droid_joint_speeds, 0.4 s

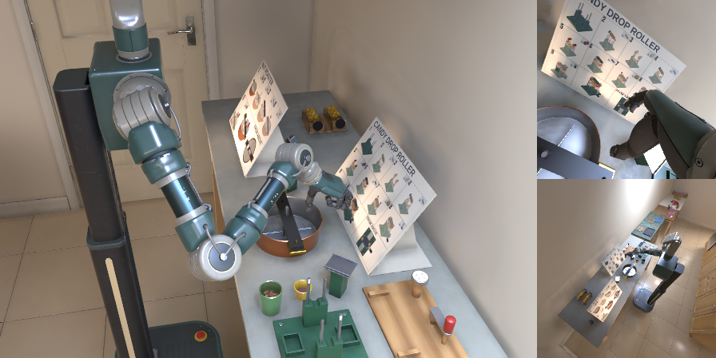R joints 21 37 -33 118 23 -80 46, 506 -119 178, -1 11 -99, 100 0 -1, 80, tips 15 -1 125, 24 94 126, 7 94 126, -10 40 66, -21 39 59. Torso joints 846. Base. Camera 143 -1172 1048, 15 80 -58, 98 -19 0

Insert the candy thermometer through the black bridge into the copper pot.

[0.35, 0.13, 0.16, -0.53, 0.40, 0.15, -0.46, 0.17, 0.000, 0.000, 0.000, 0.000, 0.000, 0.000, 0.000, 0.000, 0.000, 0.000, 0.000, 0.000, 0.000, 0.000, 0.000, 0.000, 0.000, 0.000, 0.000]
